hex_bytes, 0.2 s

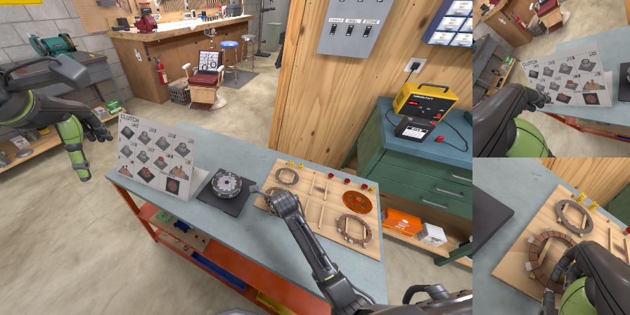R 152 643 396, -12 99 3, 46 3 89, 7, tips 17 31 107, 18 61 108, 7 44 63, -10 41 57, -22 41 52. L -277 231 266, 1 100 0, 22 0 -97, 96, tips 15 12 123, 21 -106 124, 4 -106 125, -13 -107 122, -28 -104 102. Base. Camera 657, 0 67 74, 100 0 0

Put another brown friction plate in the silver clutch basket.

800800800800800800FFF800800800800800800800800800800800800800800800800800800800800800000800800800800800800800800800800800800800800800800800800
